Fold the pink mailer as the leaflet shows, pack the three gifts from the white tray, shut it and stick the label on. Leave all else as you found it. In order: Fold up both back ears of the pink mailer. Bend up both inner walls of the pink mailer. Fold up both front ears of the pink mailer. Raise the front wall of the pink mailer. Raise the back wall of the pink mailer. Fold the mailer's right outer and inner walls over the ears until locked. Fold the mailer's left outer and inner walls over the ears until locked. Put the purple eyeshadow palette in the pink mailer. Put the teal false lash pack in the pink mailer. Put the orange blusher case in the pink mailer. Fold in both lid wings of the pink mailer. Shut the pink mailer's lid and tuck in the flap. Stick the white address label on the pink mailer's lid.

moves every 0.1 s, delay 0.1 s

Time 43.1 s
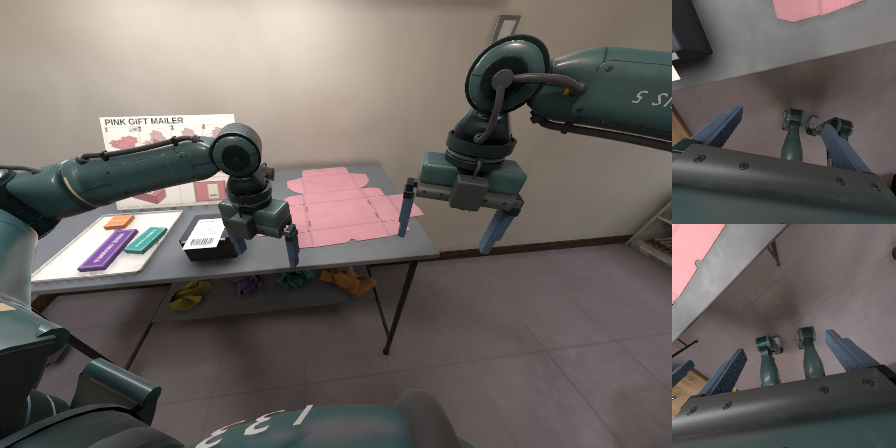C538 R541562316500600500595500469110e602514271 L465583329500600501595500470110e394541307 E518538

hold
R500498500 L500498500
R500493500e500493500 L500493500e500493500
R500486500e500485500 L500486500e500485500
R500480500e500480500 L500480500e500480500
R500476500e499478500 L500476500e500479500
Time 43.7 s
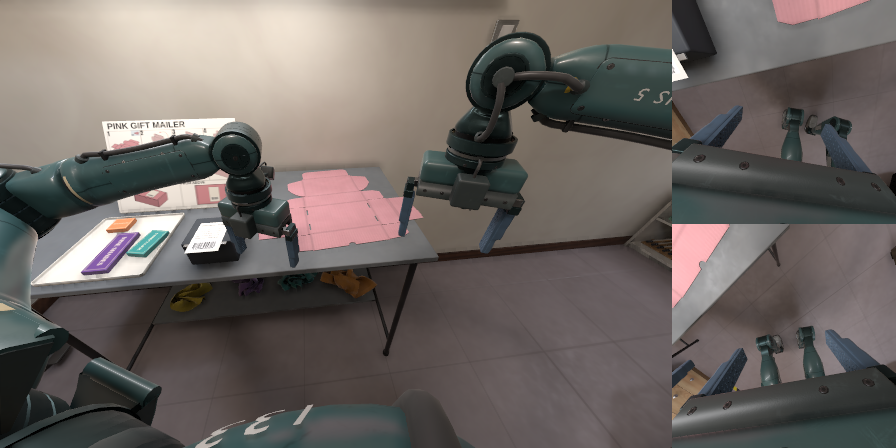C538 R541561316500600500595500469110e602514271 L465583329500600501595500470110e394540307 E518538

R500475500e499478500 L500476500e500479500
R500477500e500479500 L500477500e500479500
R500480500e500480500 L500479500e500479500
R500481500e500480500 L500480500e500480500
R500481500e500480500 L500481500e500481500
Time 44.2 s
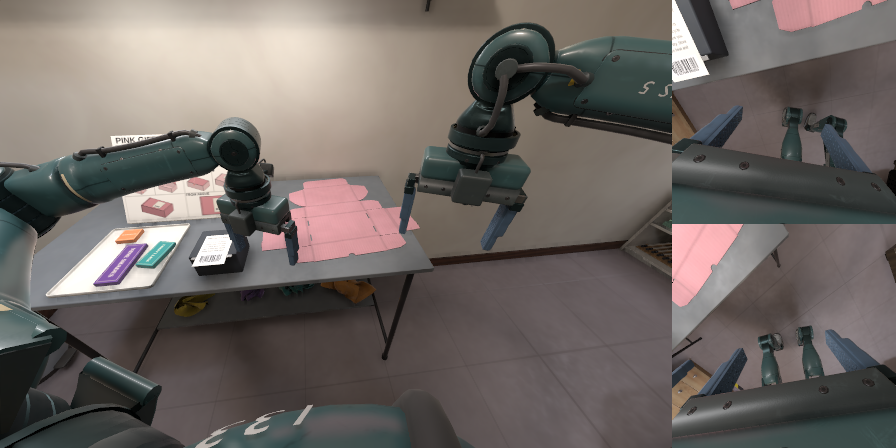C538 R541560316500600500595500469110e602513271 L465581329500600501595500470110e394540307 E518538

R500479500e500480500 L500480500e500480500
R500481500e500480500 L500481500e500480500
R500481500e500480500 L500481500e500480500
R500480500e500480500 L500480500e500480500
R500481500e500481500 L500481500e500480500
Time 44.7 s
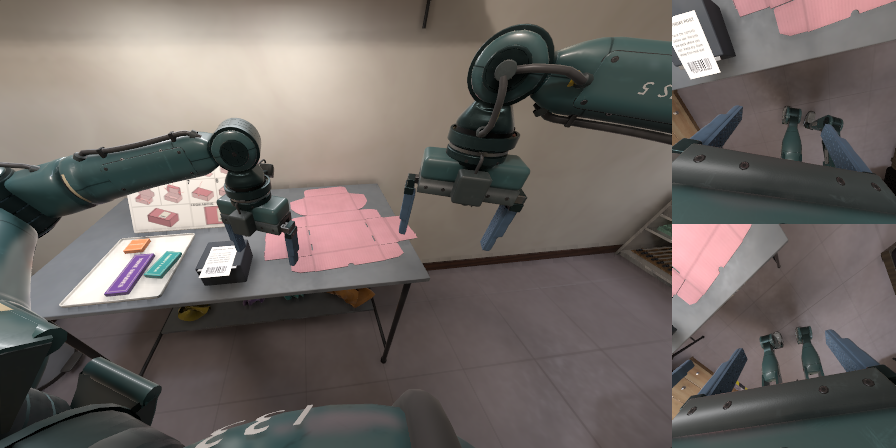C538 R541560316500600500595500469110e601513271 L465581329500600501595500470110e394540307 E518538

R500486500e501483501 L500486500e500482500
R500493500e501489501 L500493500e500488500
hold
L500500500
hold
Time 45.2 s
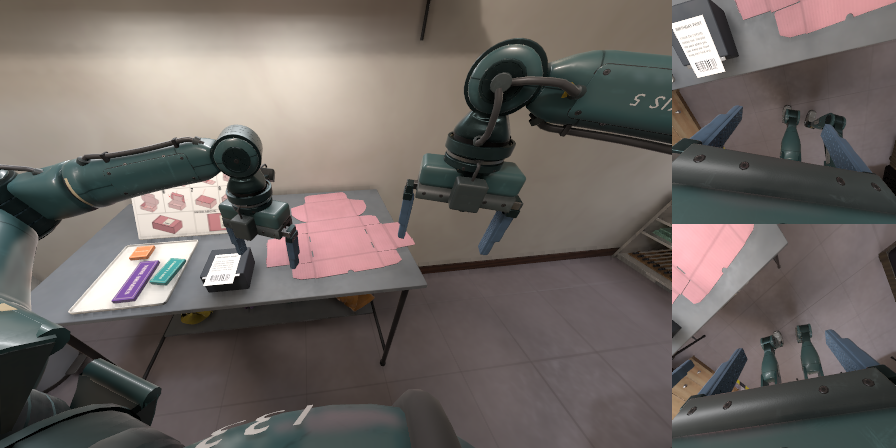C538 R541562316500600500595500469110e602514271 L465584329500600501595500470110e394541307 E518538

hold
hold
B503499503
B511496512
B523492524
B534489535
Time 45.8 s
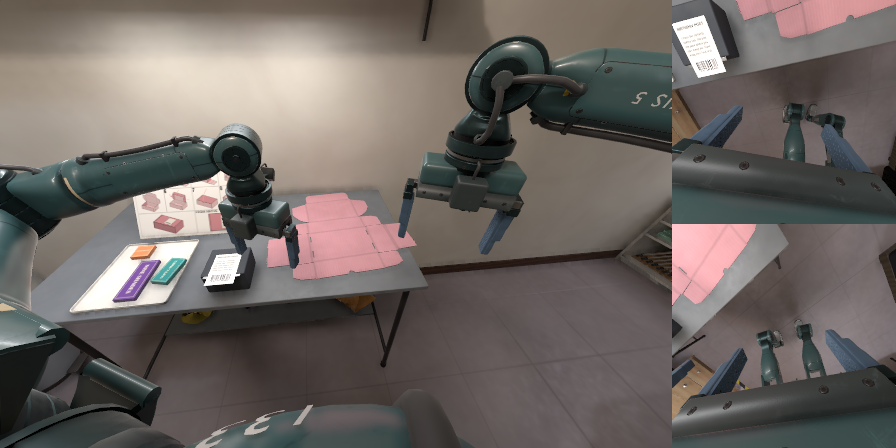C538 R541562316500600500595500469110e603514275 L465583329500600501595500470110e394541308 E518538

B543486545
B551484553
B557483558
B560482562
B561482564
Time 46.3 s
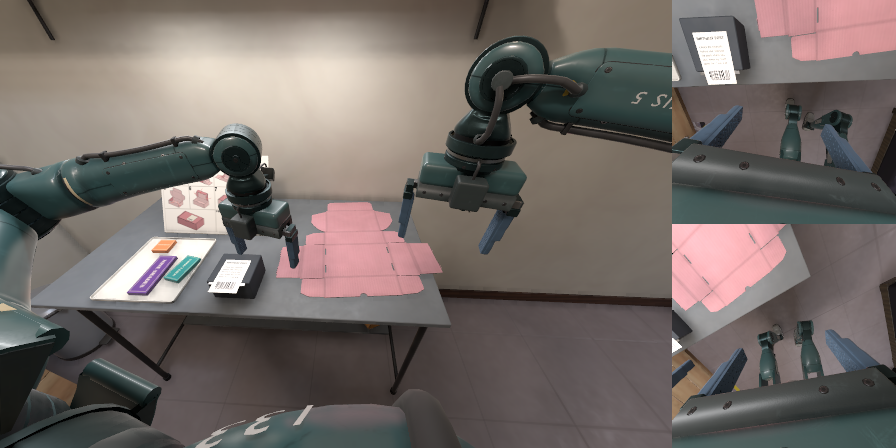C538 R541562316500600500595500469110e603514277 L465583329500600501595500470110e394541307 E518538

B560482562
B557483559
B551484554
B544486547
B536489538
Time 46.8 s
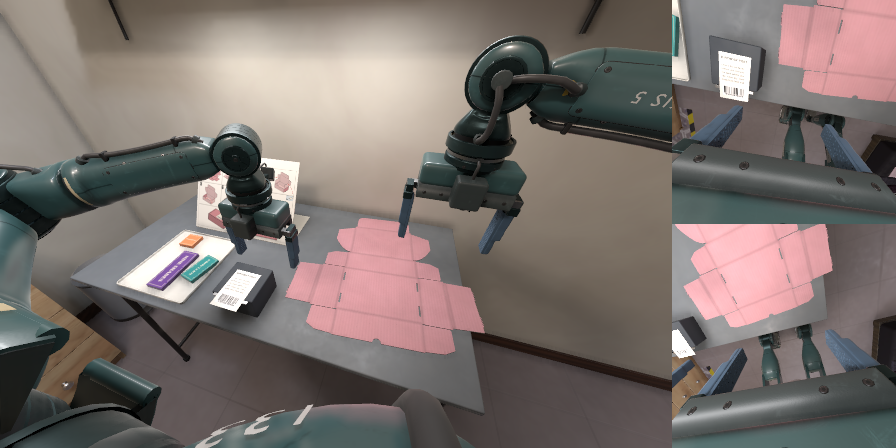C538 R541562316500600500595500469110e602514275 L465583329500600501595500470110e394541307 E518538

B525492527
B514495515
hold
hold
hold
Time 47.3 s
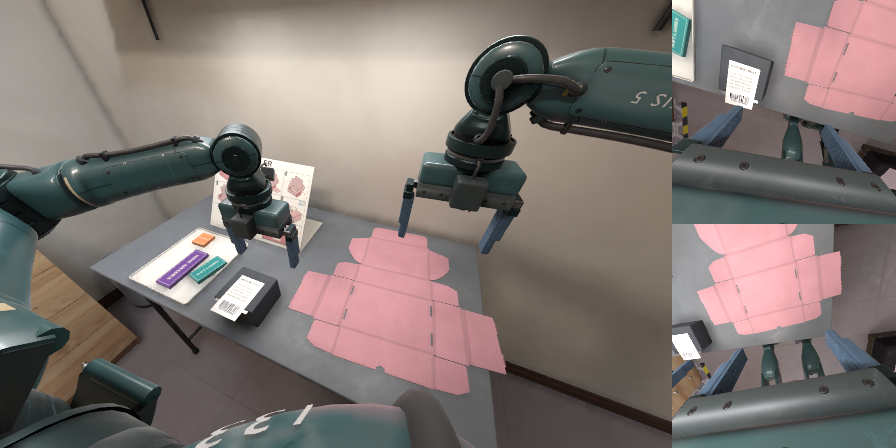C538 R541562316500600500595500469110e602514271 L465583329500600501595500470110e394541307 E518538

hold
hold
E495502
E475508
E449517
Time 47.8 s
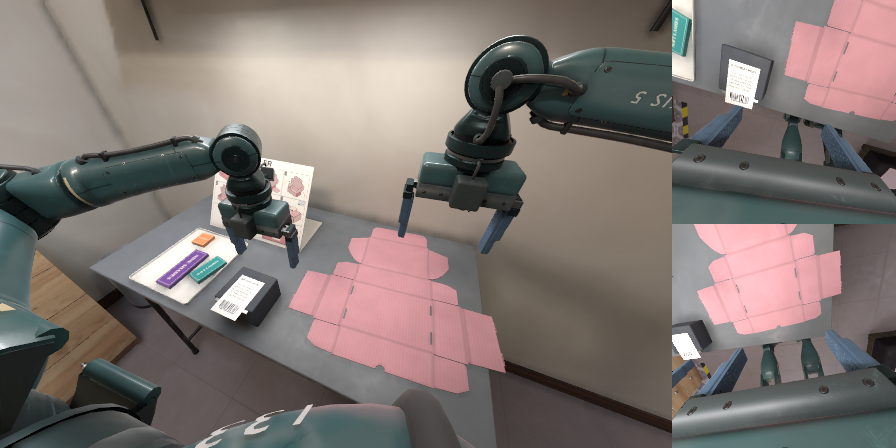C538 R540562316500600500596500470110e601514273 L464583328500600501596500471110e393541306 E517538

E432523
E436522
E458514
hold
hold
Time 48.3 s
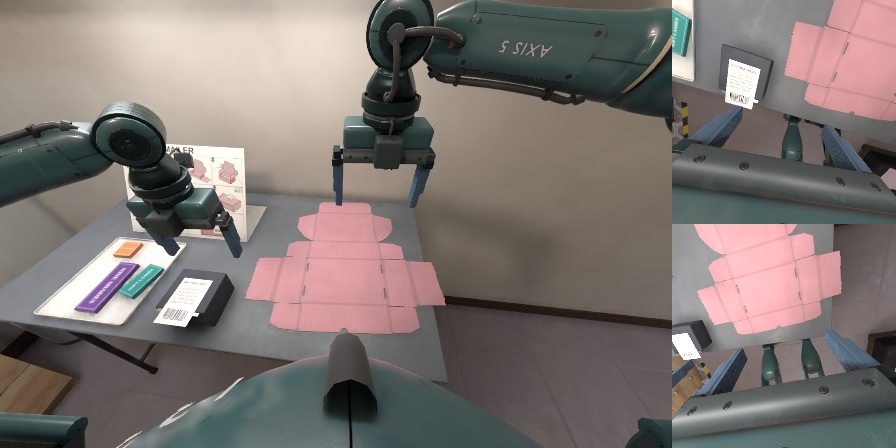C544 R513560325500600500600500499110e584512301 L436581315500600501600500499110e375538273 E501544

hold
hold
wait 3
R498501499499501501500
R495501497498502503500
R491502495497503505500e501501500
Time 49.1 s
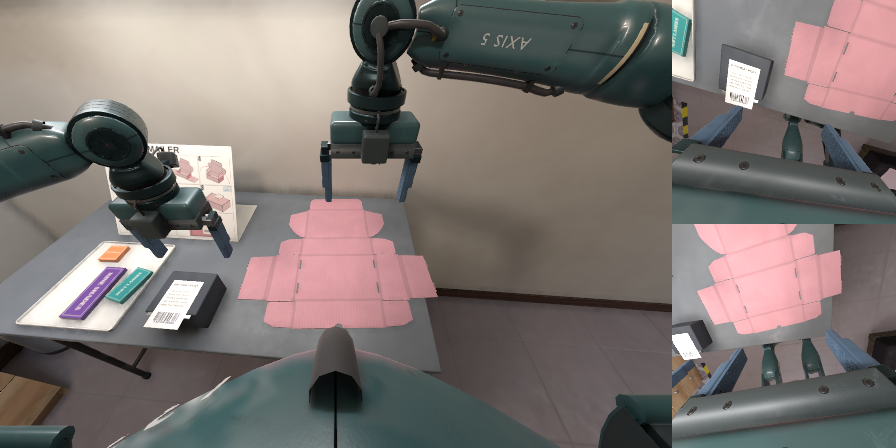C544 R511560324499600499600501499110e583512302 L435581314500600501600500501110e375538271 E500544

R486503493495505508500e501500500
R481502490492507510500e501501500
R478502489490509512500e501503501
R474500487488512514500e502505501
R470497486486514516500e502505501
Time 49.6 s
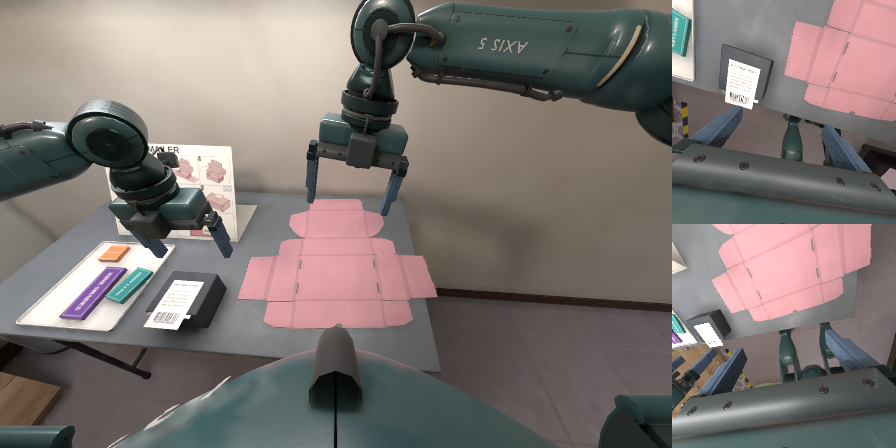C544 R501561319480597487597518485110e584514302 L435581314500600501600500501110e375538271 E500544

R466493487483517518500e502505501
R464488489480520519500e503506501
R463483493477522520500e504507501
R463478498475525520500e504507501
R464473505472528519500e504508501
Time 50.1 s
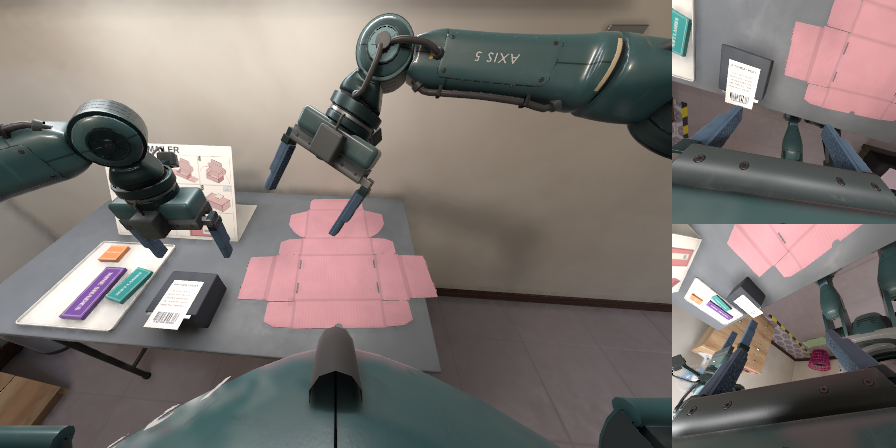C544 R482555314441575469574534442110e585516303 L435581314500600501600500501110e375538271 E500544

R466469513468530519500e504508501
R470468524465532519500e504508501
R477470536462534519500e505510501
R485474546460536518500e505511501
R493480556458537517500e505509500
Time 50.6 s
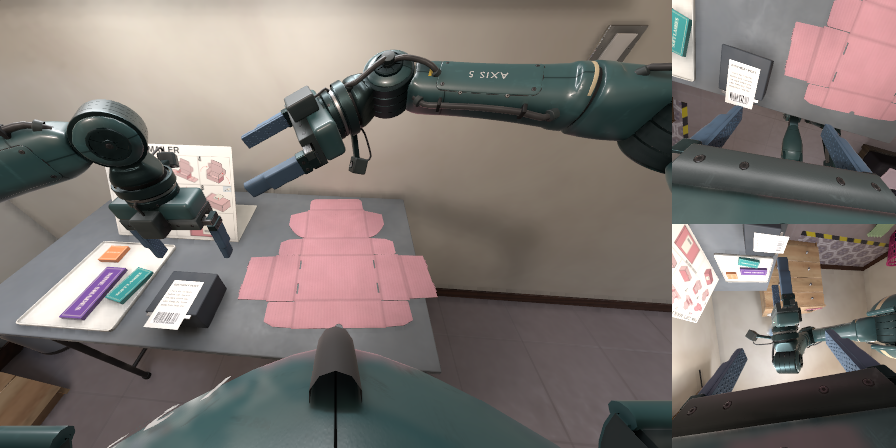C544 R465538326406530483516495401110e586521304 L435581314500600501600500501110e375538271 E500544

R503490563456538516500e505509500
R513502569454539516500e504510501
R524515569454540515500
R534529566453540513500
R542542560453540513500
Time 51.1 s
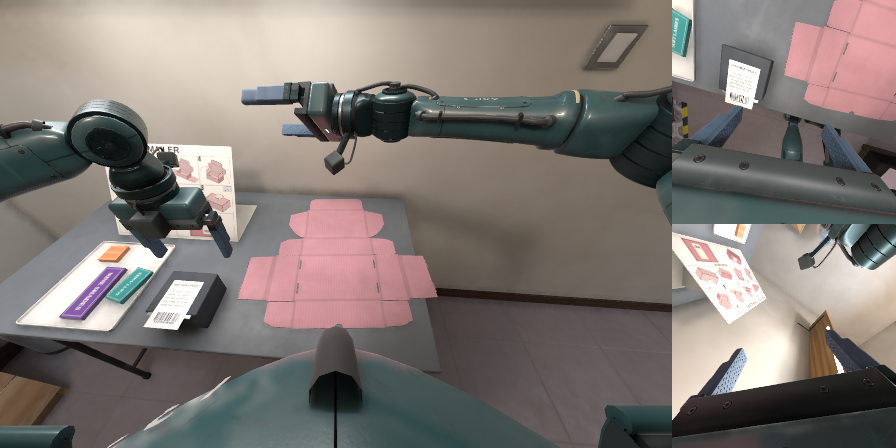C544 R471539361409512540467420449110e588525304 L435581314500600501600500501110e375538271 E500544

R548552551455541512500
R554560540455542511500
R557563528457542511500
R558564516459542510500
R557561507460543510500
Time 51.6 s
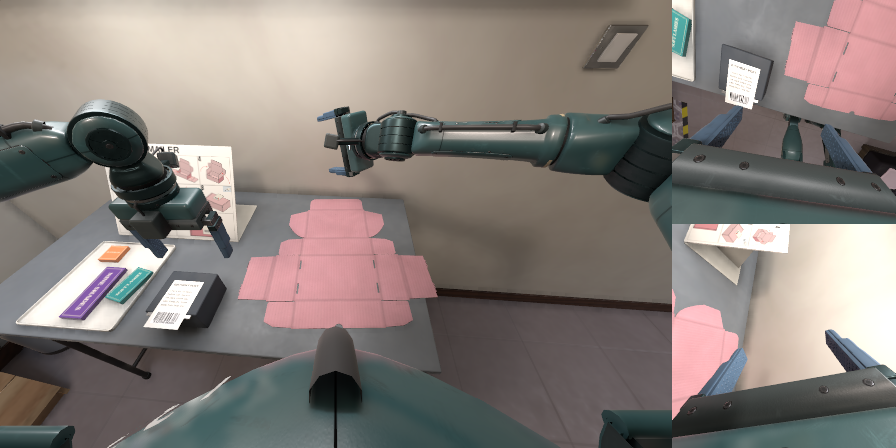C544 R499570383452548573488414549110e590531304 L435581314500600501600500501110e375538271 E500544

R553554499463543511500
R547548493465544512500
R542542490467545512500
R535534488471544512500e495518503
R529528486474541512500e496520502
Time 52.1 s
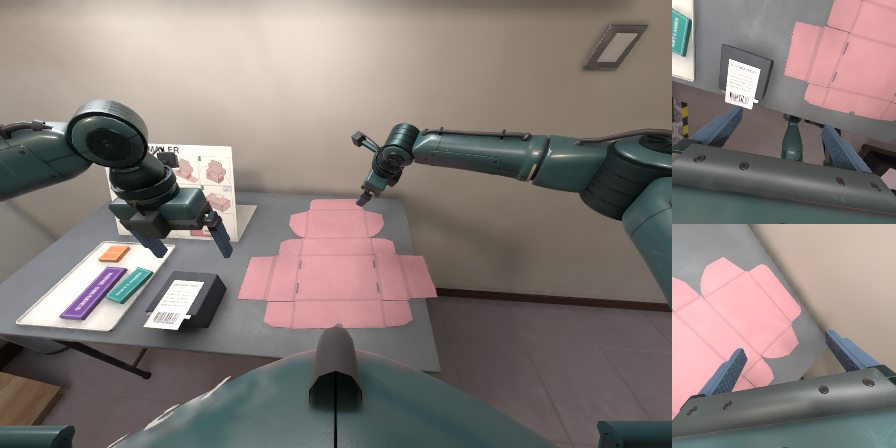C544 R526597381491587549561466572110e588539305 L435581314500600501600500501110e375538271 E500544

R522524486477537510500e495518501
R517520486479534508500e493515502
R513516486482529507500e495513501
R510513487484524506500e496513500
R507510489487520505500e496511500
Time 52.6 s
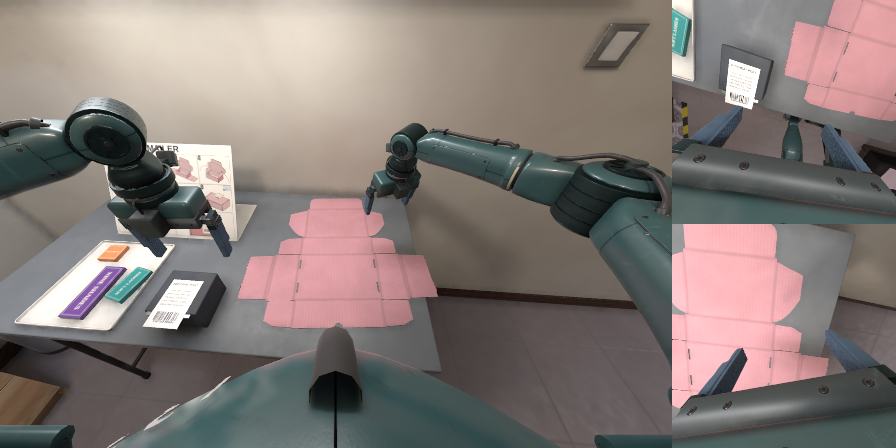C544 R536608373495599514597501525110e586548306 L435581314500600501600500501110e375538271 E500544

R505508490490515503500
R503505493492511502500
R502503496495507502500
R501502498
hold
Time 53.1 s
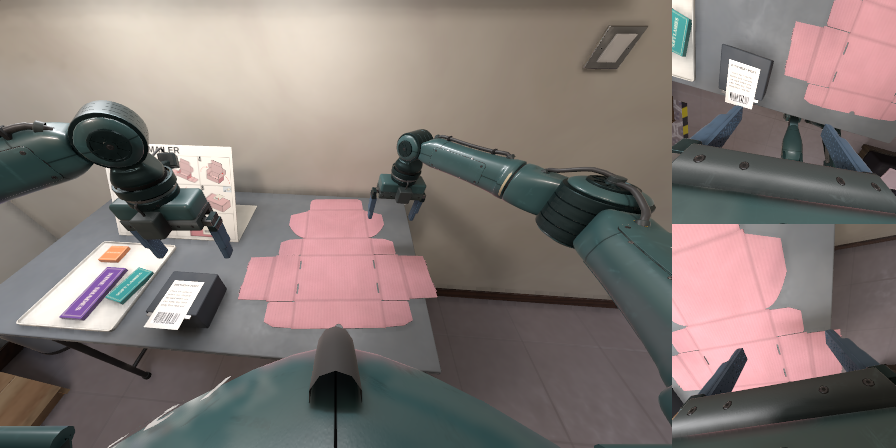C544 R538611369492600500600508501110e585551306 L435581314500600501600500501110e375538271 E500544

hold
R500502500500500500470 L501501502500500500470
R500512500 L507508513500500499500
R500523500500500499500 L514517526
R501527500 L520524538500500498500
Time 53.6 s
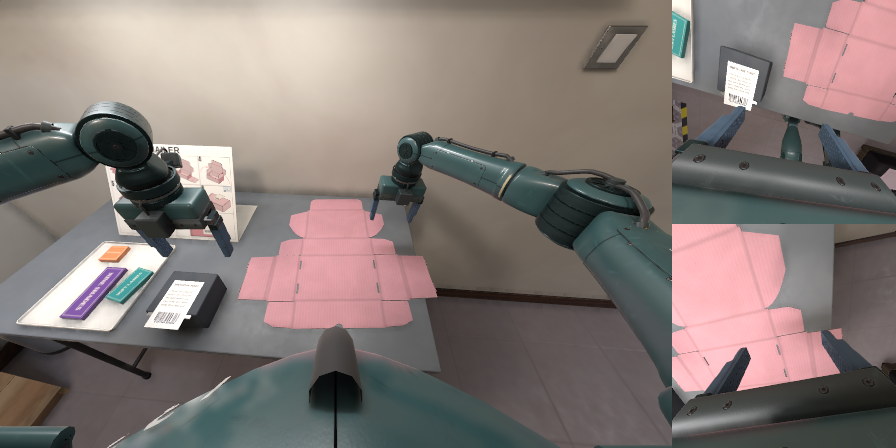C544 R538615369492600500600508501091e584553306 L437584318501600501600499501094e378540276 E500544

R500526500 L524529546500500498500
R500520500 L526531549500500498500
R500515500 L527531550500500497500
L527532551501500497500e536512531
R500502500 L526533550501500498500
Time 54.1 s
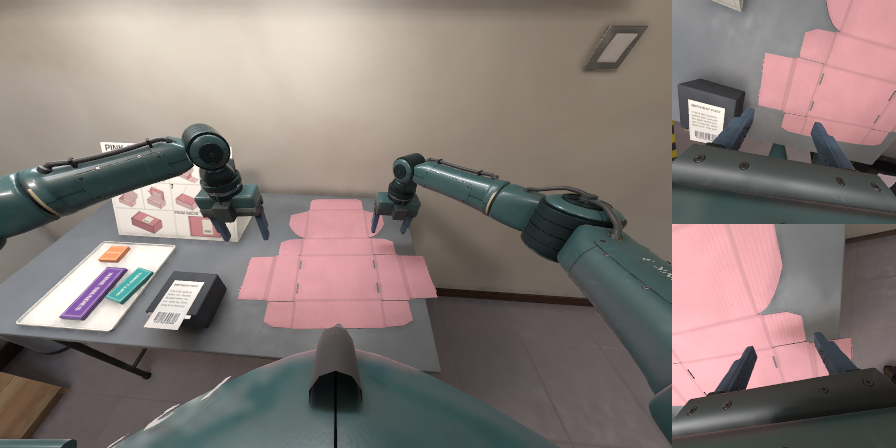C544 R538626369493600500600507501080e582558306 L450600343505600499600495501080e395547295 E500544

L523536547501500498500
L518541541501500498500
L511540531
L506534521
L503525513
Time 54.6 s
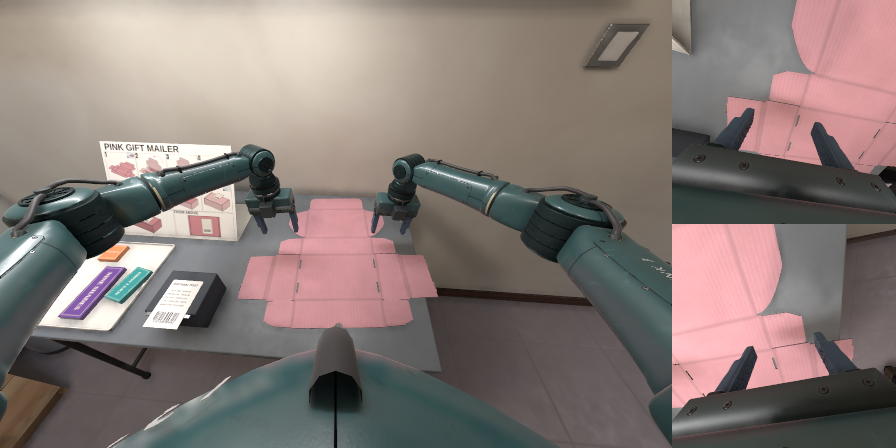C544 R538625369493600500600507501080e582558306 L460619365507600499600493501080e415556304 E500544

L501517507
L500509504
hold
L500500500
hold
